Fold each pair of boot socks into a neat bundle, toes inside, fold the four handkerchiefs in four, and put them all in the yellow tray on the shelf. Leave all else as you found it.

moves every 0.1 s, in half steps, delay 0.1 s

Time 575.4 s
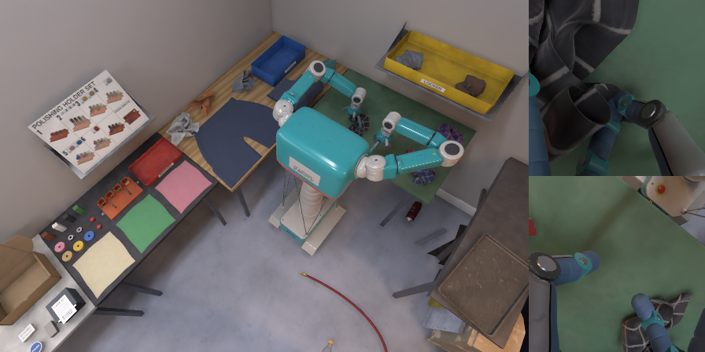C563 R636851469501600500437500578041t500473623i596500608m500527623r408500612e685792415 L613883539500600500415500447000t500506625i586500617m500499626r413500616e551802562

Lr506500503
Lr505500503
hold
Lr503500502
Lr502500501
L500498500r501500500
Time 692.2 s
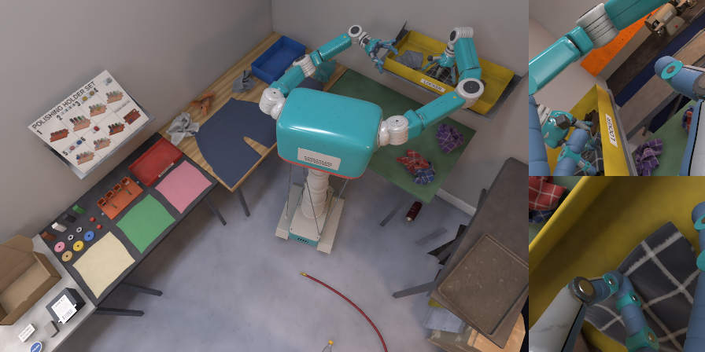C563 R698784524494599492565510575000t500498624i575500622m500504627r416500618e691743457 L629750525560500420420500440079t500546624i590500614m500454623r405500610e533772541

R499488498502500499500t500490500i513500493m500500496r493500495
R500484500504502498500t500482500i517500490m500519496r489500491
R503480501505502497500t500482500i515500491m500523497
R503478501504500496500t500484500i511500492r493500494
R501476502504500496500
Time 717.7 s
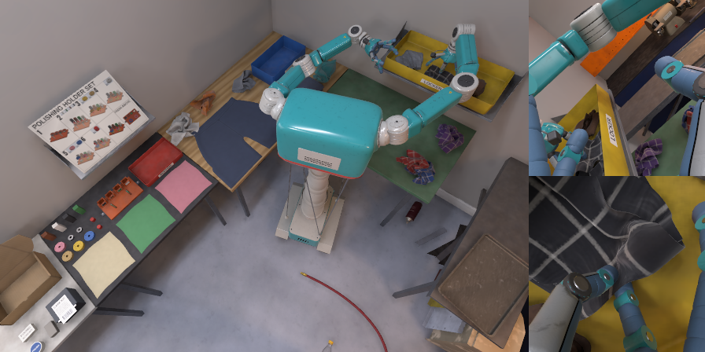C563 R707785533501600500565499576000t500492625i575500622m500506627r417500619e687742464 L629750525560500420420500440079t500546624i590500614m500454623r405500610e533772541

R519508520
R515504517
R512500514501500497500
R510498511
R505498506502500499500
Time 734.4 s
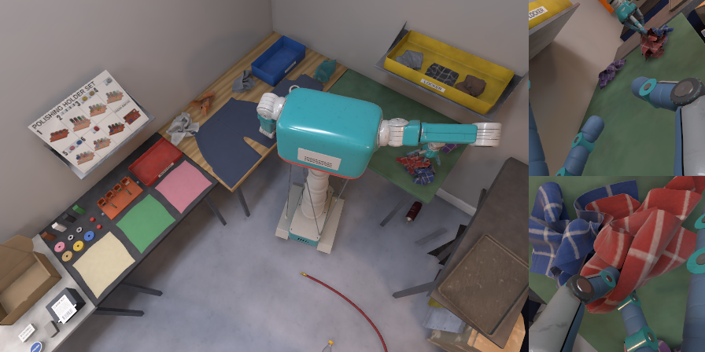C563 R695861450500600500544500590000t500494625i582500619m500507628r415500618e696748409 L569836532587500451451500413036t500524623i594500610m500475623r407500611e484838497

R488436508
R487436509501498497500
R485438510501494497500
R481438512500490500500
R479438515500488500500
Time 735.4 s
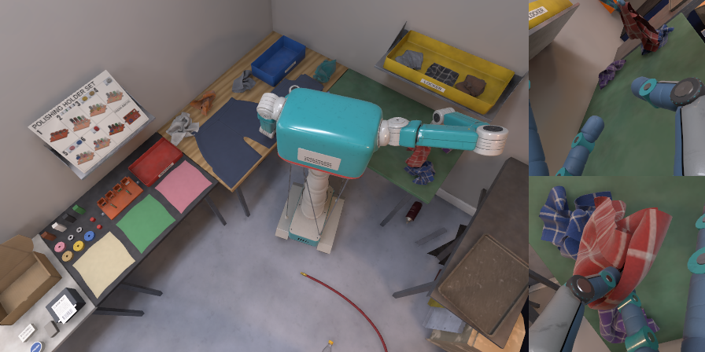C563 R684829457501600500531499595000t500494625i583500619m500507628r415500618e688737395 L569836532587500451451500413036t500524623i594500610m500475623r407500611e484838497

R486474512500496500500
R490484507
R495492503501498502500
hold
hold
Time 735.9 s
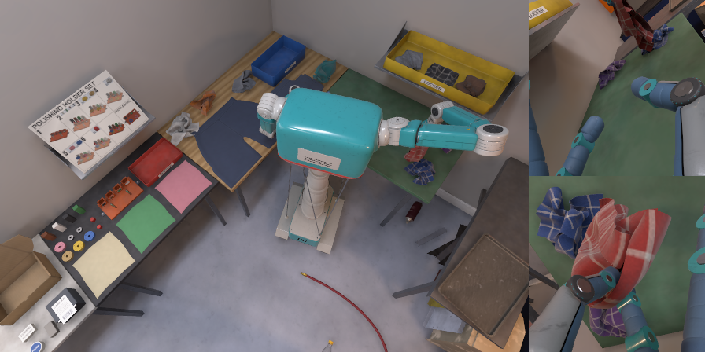C563 R681823459500600500528499596000t500494625i583500619m500507628r415500618e688736395 L569836532587500451451500413036t500524623i594500610m500475623r407500611e484838497

hold
hold
hold
R502498499
hold
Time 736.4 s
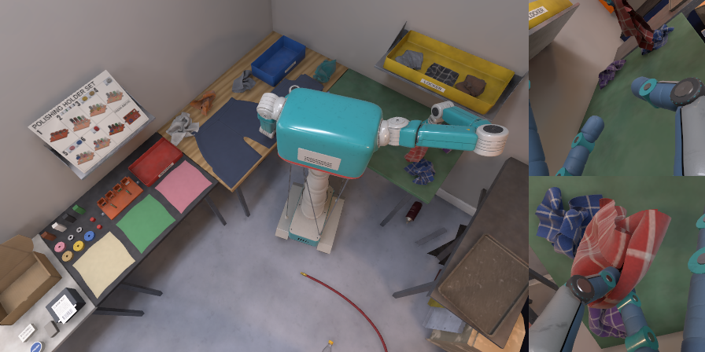C563 R681823459500600501528499596000t500494625i583500619m500507628r415500618e688736395 L569836532587500451451500413036t500524623i594500610m500475623r407500611e484838497

hold
hold
hold
hold
hold
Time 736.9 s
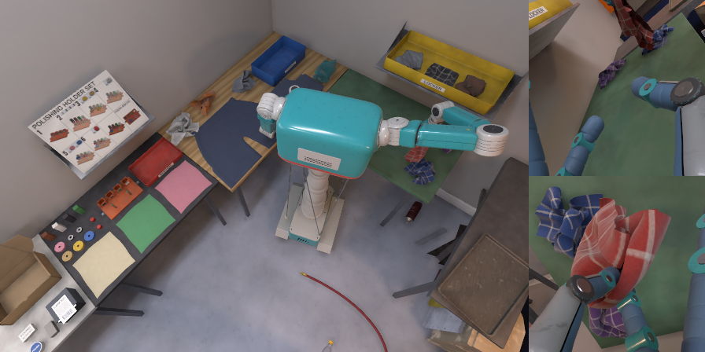C563 R681823459500600501528499596000t500494625i583500619m500507628r415500618e688736395 L569836532587500451451500413036t500524623i594500610m500475623r407500611e484838497

hold
hold
hold
hold
hold
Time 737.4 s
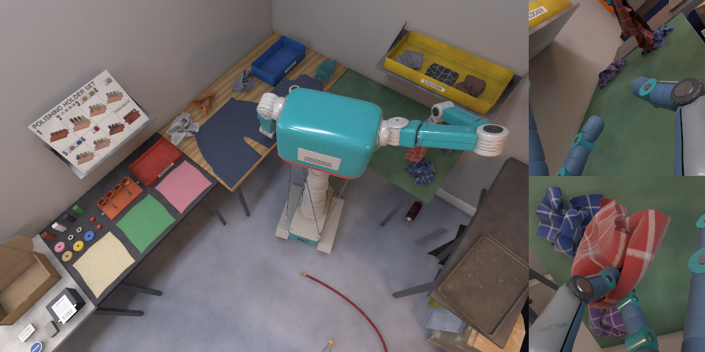C563 R681823459500600501528499596000t500494625i583500619m500507628r415500618e688736395 L569836532587500451451500413036t500524623i594500610m500475623r407500611e484838497

hold
hold
R496496502 L502498499
R495492503500496500500 L502498499499500498500
R490484507500494500500 L502498499
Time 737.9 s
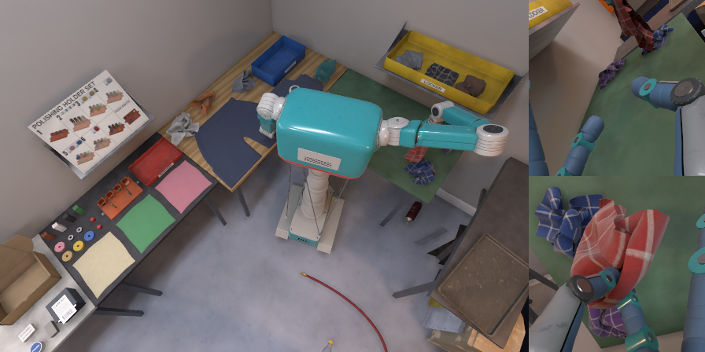C563 R681823460500600501527499596000t500494625i583500619m500507628r415500618e688736395 L570836532587500451451500413036t500524623i594500610m500475623r407500611e484838497

R486478512499492498500 L502498499497500499500
R481472516499488498500 L504498500
R478470518498486501500 L506498499496502502500
R475468522498484501500 L506498499496502502500
R475466522500484500500 L506498499496500500500
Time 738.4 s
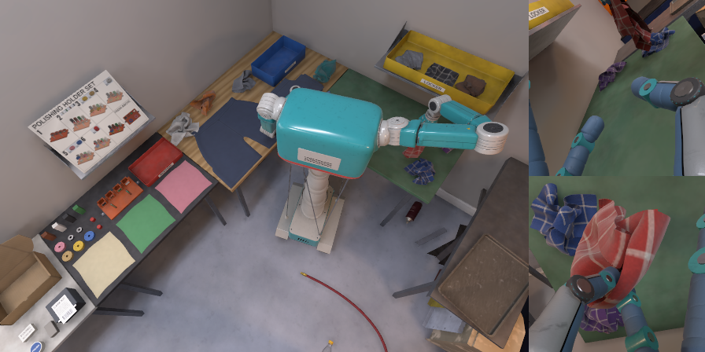C563 R676817464500600500517500598000t500494625i583500619m500507628r415500618e689736397 L571836532587499451451498413036t500524623i594500610m500475623r407500611e485838497

R475466522500484500500 L506498499496500500500
R474468520500484500500 L505498497496500500500
R473470522500484500500 L505498497496502500500
R473470522500484500500 L505498497496502500500
R473470522500484500500 L506498499496500500500
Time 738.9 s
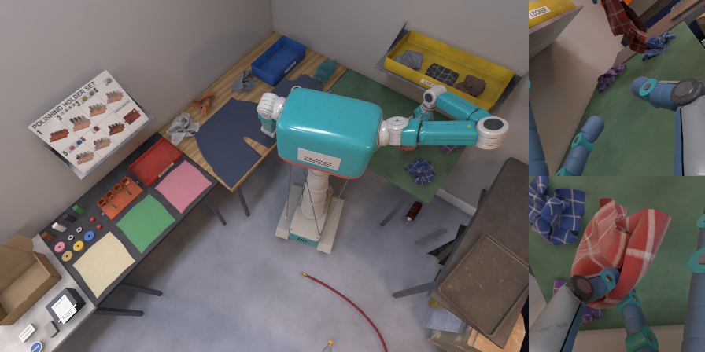C563 R669809470500600500502500600000t500494625i583500619m500507628r415500618e691736403 L572836532587497450450494414036t500524623i594500610m500475623r407500611e487838498

R473472522500484500500 L506498499496500500500
R473474522500484500500 L506496499496500500500
R473476522498484501500 L504496500496502500500
R472476525500482500500 L504498500
R471478523500482500500e505494540 L505498497497500499500
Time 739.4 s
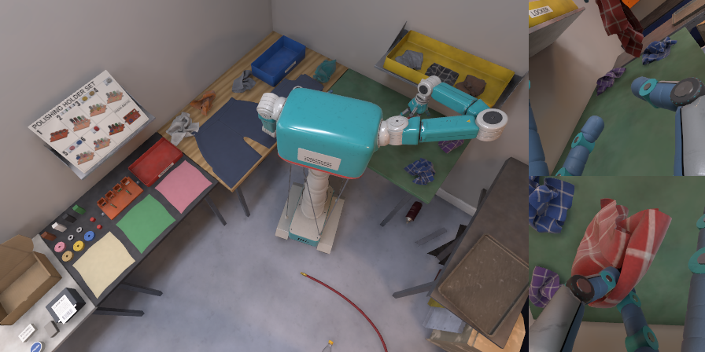C563 R662802476500600499487501599000t500494625i583500619m500507628r415500618e694737412 L574836532586495450449490414036t500524623i594500610m500475623r407500611e488838498

R471480523500480500500e503490541 L505498497496500500500
R471480523501480502500 L505498497
R471478523501480502500 L506498499497502499500
R472478525500478500500 L505498497497500499500
R471480526500478500500 L505496497496500500500
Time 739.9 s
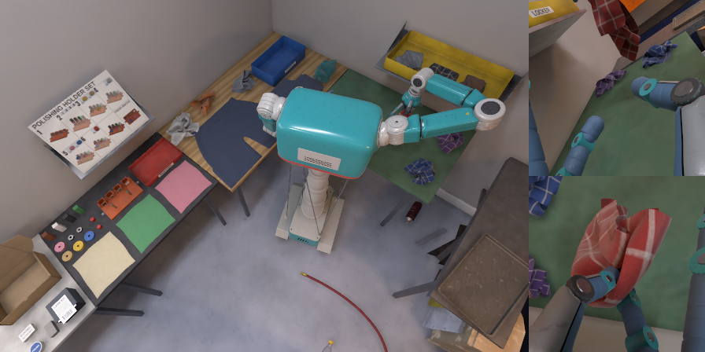C563 R654797483500600499469500595000t500494625i583500619m500507628r415500618e695735423 L576836532586493449449488415036t500524623i594500610m500475623r407500611e490838499

R470482524500480500500 L505498497
R470480524500480500500 L505498497497502499500
R470482524500478500500 L505498497497502499500
R470484524500478500500 L506496499497500499500
R471484526500478500500 L506496499497500499500
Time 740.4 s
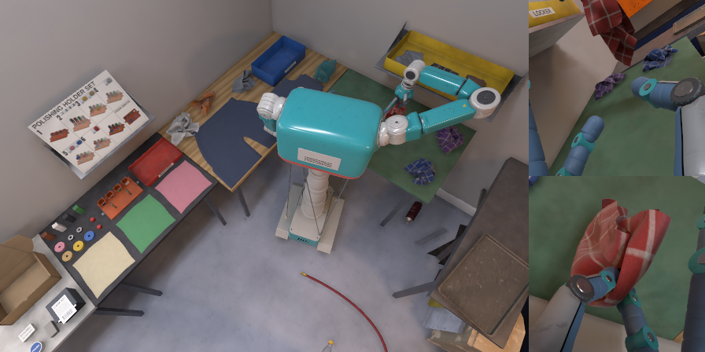C563 R646792490500600499450501587000t500494625i583500619m500507628r415500618e694734436 L577836532585491449448485416036t500524623i594500610m500475623r407500611e491838499

R471484526500480500500 L505498497496500500500
R468484525501480502500 L505498497
R468486525501478502500 L505498497497502499500
R470488524502478499500e483490542 L505496497497502499500
R471488526502478499500 L505496497496500500500
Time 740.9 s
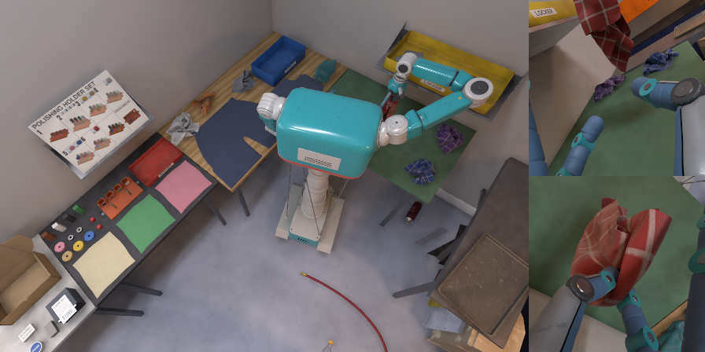C563 R638789497500600499435500576000t500494625i583500619m500507628r415500618e691733448 L579836532585489449448483416036t500524623i594500610m500475623r407500611e493837499

R469490527500480500500 L505496497496500500500
R468492525500480500500 L507498496
R468492525500478500500 L507498496497500499500
R469492527500478500500 L507498496497500499500
R468492525500480500500 L505498497496502500500
